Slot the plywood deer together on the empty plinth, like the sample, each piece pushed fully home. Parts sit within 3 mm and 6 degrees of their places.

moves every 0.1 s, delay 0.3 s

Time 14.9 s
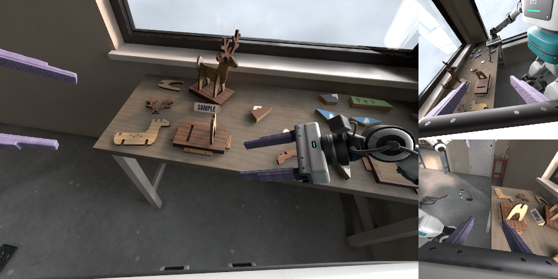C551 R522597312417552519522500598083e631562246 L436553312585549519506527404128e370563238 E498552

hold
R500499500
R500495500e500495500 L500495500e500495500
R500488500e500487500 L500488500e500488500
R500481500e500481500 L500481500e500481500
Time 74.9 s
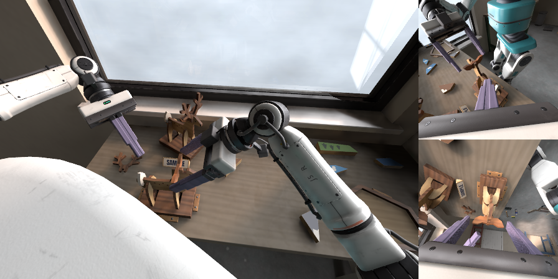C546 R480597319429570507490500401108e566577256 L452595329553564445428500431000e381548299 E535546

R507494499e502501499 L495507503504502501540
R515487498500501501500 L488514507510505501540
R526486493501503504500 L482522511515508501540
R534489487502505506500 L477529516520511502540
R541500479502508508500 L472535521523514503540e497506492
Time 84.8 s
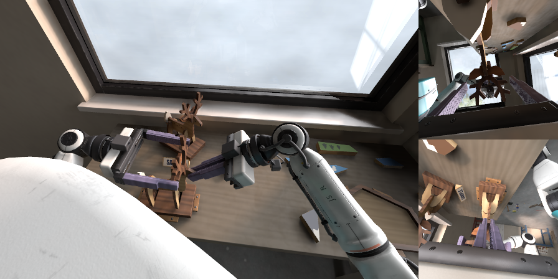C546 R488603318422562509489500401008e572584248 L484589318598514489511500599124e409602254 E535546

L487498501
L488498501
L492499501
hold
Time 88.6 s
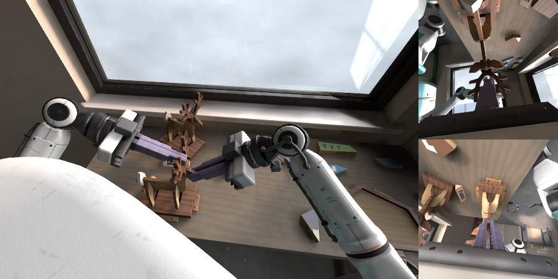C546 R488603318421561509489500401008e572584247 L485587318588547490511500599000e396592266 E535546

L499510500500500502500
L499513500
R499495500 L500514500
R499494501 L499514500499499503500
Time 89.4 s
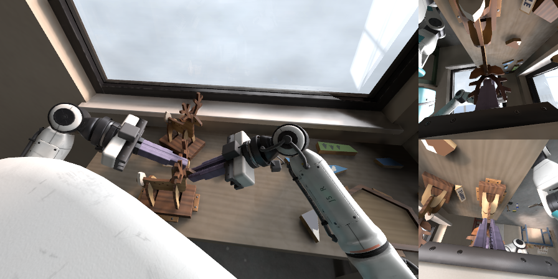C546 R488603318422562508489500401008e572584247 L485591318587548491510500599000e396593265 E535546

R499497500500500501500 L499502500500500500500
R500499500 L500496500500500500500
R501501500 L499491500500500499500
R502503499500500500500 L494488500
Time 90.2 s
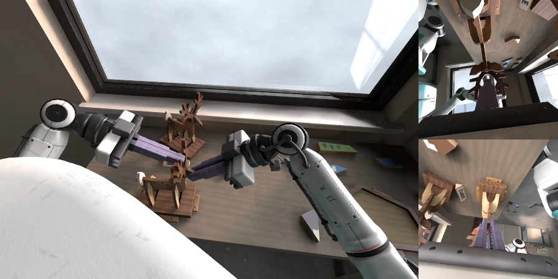C546 R487603318422561509489500401008e572584248 L483587318588547491510499599000e396592265 E535546

hold
L500500500
hold
R500501500
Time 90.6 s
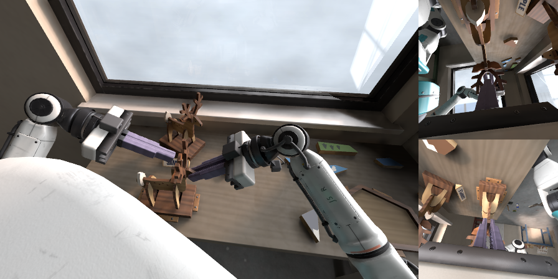C546 R488603318421561509489500401008e572584247 L478585319588547491510500599000e394591265 E535546

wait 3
R500501500499500499524
hold
R500501500500500499500
hold
hold
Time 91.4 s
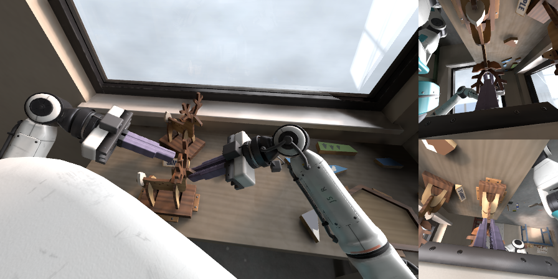C546 R488603318421561508489500401008e572585247 L478585319588547491510500599000e394591265 E535546

hold
hold
hold
hold
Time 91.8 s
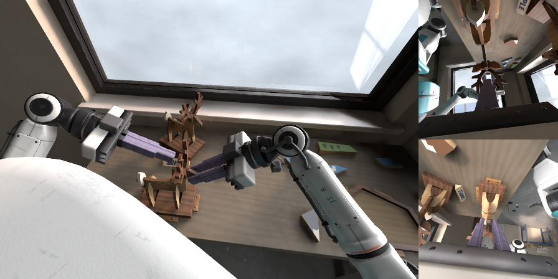C546 R488604318421561508489500401032e572585247 L478585319588547491510500599000e394591265 E535546

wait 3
R506495499 L494495500500500500540
R513489499 L487489501500500500540
R522482498 L479483501500500499540
R528477497 L474478501500500499540
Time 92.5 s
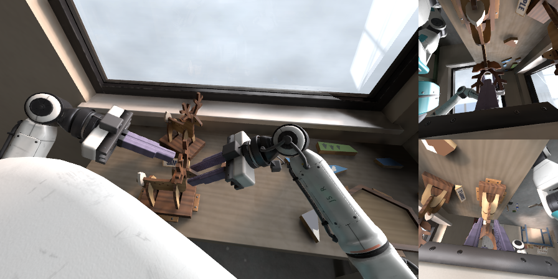C546 R488603318422562508489500401032e572584247 L478585319588547491510500599000e394591265 E535546

R528470497e515490500 L471475502500500500540
R524466497e512488503 L471473503500501501520
R518468498 L476475503
R513475499 L482480503e488485507
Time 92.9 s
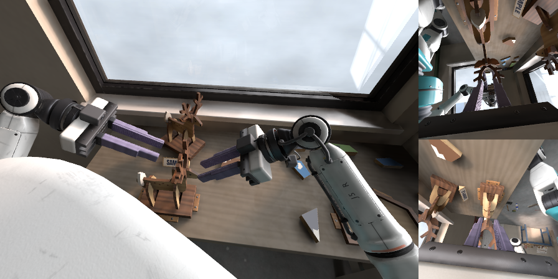C546 R497596317422562509489500401032e578582247 L469578319588546491510499600040e392589265 E535546

R508483499 L489486503e488484502
R504490499 L494492502e491488500
R502496500 L498497501
hold
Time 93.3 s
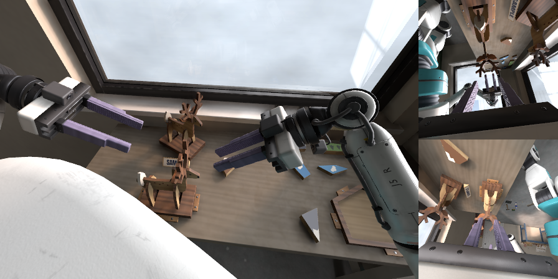C546 R505583316422562509489500401032e582576248 L459567320588547491511499599060e387583270 E535546

hold
L500500500
hold
hold
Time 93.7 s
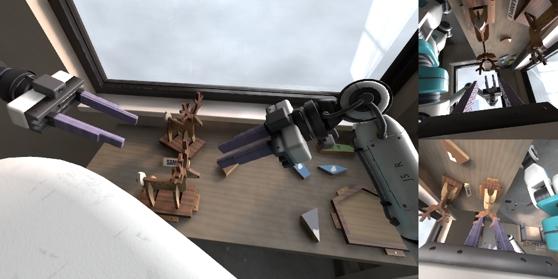C546 R507580316422562508489500401032e583575249 L457565321588547491511499599060e385580270 E535546

hold
hold
hold
hold
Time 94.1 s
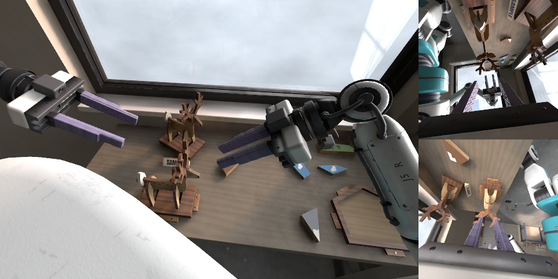C546 R507580316422562508489500401032e583575249 L457565321588547491511499599060e385580270 E535546

hold
hold
hold
hold
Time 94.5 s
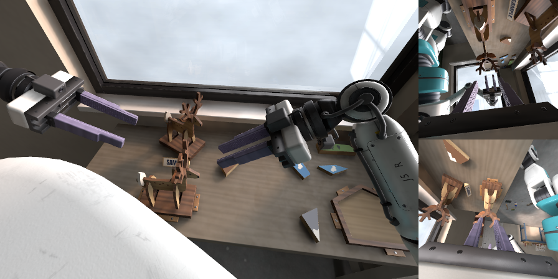C546 R507580316422562508489500401032e583575249 L457565321588547491511499599060e385580270 E535546

done
